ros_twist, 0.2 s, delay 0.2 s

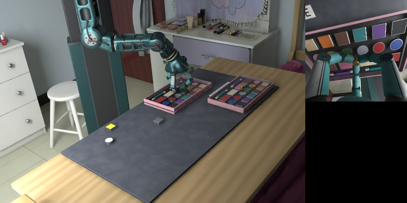R 174 313 40, 0 0 -100, -11 -99 0, 10, tips 0 -14 136, 12 7 136, -11 6 136. Base. Camera 1492 -46 730, -87 16 -47, 23 97 -10

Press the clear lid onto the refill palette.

twist: {linear: {x: 0.000, y: 0.002, z: -0.005}, angular: {x: 0.00, y: 0.00, z: 0.02}}
gripper: {position: 0.000}
thumb: {thumb_x: 0.000, thumb_y: 0.000, thumb_z: 0.000}
index: {index_x: 0.000, index_y: 0.000, index_z: 0.000}
middle: {middle_x: 0.000, middle_y: 0.000, middle_z: 0.000}
cmd_vel: {linear: {x: 0.000, y: 0.000}, angular: {z: 0.00}}
